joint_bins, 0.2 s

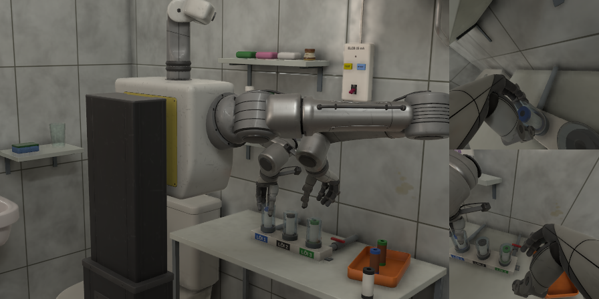R joints 71 71 -82 143 -147 66 -64, 452 -148 997, 7 37 -92, 99 -11 3, 57, tips 13 14 134, 25 87 135, 6 87 135, -11 88 131. L joints 78 34 -92 99 -125 97 -42, 555 112 889, 0 0 -100, -60 -80 0, 44, tips 14 -21 134, 25 -81 135, 6 -81 135, -11 -76 132. Torso joints 787. Base. Camera -858 -1099 1458, 69 70 -19, 71 -70 1

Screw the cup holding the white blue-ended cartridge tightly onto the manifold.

128 128 128 128 128 127 128 141 128 128 128 128 128 128 128 128 128 128 128 128 136 144 113 154 101 87 78 71 128 127 128 128 129 128 128 130 128 128 130 128 128 128 128 128
